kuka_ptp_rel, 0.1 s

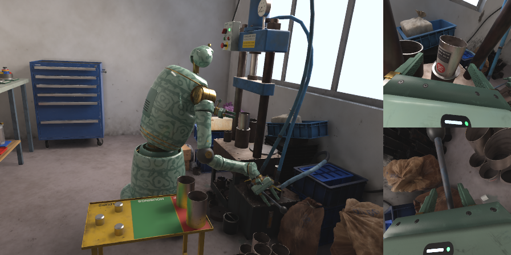R joints 15 24 4 86 -6 -63 -40, 500 -536 384, 38 -63 -68, -84 7 -54, 50. L joints 52 59 -51 123 -12 -23 -101, 638 166 690, 81 -56 -15, -57 -82 0, 110. Torso joints 37. Base. Camera -408 -1512 1141, 37 89 -28, 93 -37 5

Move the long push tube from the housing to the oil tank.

R: PTP_REL {A1 -2.88, A2 -0.90, A3 -1.42, A4 3.06, A5 -4.11, A6 0.41, A7 1.09}
L: PTP_REL {A1 4.51, A2 -2.73, A3 -3.63, A4 -2.81, A5 4.84, A6 -1.72, A7 -2.53}
